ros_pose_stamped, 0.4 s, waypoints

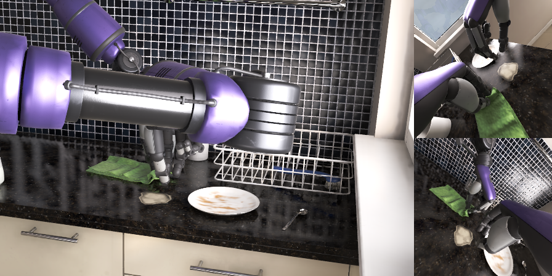R 693 134 92, 14 11 -98, 76 63 18, 23, tips 26 57 218, 41 106 219, 11 106 219, -17 71 115, -37 69 105. L 761 312 39, -2 3 -100, -52 85 3, 0, tips 27 -65 218, 41 -90 220, 11 -90 219, -18 -74 98, -39 -74 89. Camera -12 -1170 614, 52 81 -27, 85 -53 4
right_pose: {position: {x: 0.6929, y: 0.1344, z: 0.0916}, orientation: {x: 0.422, y: 0.902, z: 0.080, w: 0.037}}
right_gripper: {position: 0.0227}
right_thumb: {thumb_x: 0.0260, thumb_y: 0.0574, thumb_z: 0.2177}
right_index: {index_x: 0.0413, index_y: 0.1061, index_z: 0.2195}
right_middle: {middle_x: 0.0112, middle_y: 0.1065, middle_z: 0.2194}
right_ring: {ring_x: -0.0171, ring_y: 0.0705, ring_z: 0.1152}
right_little: {little_x: -0.0373, little_y: 0.0686, little_z: 0.1047}
left_pose: {position: {x: 0.7614, y: 0.3120, z: 0.0389}, orientation: {x: 0.271, y: -0.963, z: -0.016, w: 0.004}}
left_gripper: {position: 0.0000}
left_thumb: {thumb_x: 0.0266, thumb_y: -0.0648, thumb_z: 0.2175}
left_index: {index_x: 0.0411, index_y: -0.0898, index_z: 0.2196}
left_middle: {middle_x: 0.0112, middle_y: -0.0904, middle_z: 0.2195}
left_ring: {ring_x: -0.0176, ring_y: -0.0744, ring_z: 0.0980}
left_little: {little_x: -0.0385, little_y: -0.0736, little_z: 0.0891}

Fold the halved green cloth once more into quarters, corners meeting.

right_pose: {position: {x: 0.6923, y: 0.1343, z: 0.0917}, orientation: {x: 0.421, y: 0.903, z: 0.079, w: 0.035}}
right_gripper: {position: 0.0231}
right_thumb: {thumb_x: 0.0261, thumb_y: 0.0573, thumb_z: 0.2175}
right_index: {index_x: 0.0413, index_y: 0.1067, index_z: 0.2194}
right_middle: {middle_x: 0.0110, middle_y: 0.1075, middle_z: 0.2191}
right_ring: {ring_x: -0.0172, ring_y: 0.0706, ring_z: 0.1151}
right_little: {little_x: -0.0369, little_y: 0.0686, little_z: 0.1047}
left_pose: {position: {x: 0.7545, y: 0.3239, z: 0.0682}, orientation: {x: 0.271, y: -0.962, z: 0.012, w: -0.004}}
left_thumb: {thumb_x: 0.0289, thumb_y: -0.0881, thumb_z: 0.2100}
left_index: {index_x: 0.0380, index_y: -0.0777, index_z: 0.2147}
left_middle: {middle_x: 0.0101, middle_y: -0.0804, middle_z: 0.2140}
left_ring: {ring_x: -0.0182, ring_y: -0.0752, ring_z: 0.0974}
left_little: {little_x: -0.0377, little_y: -0.0736, little_z: 0.0892}
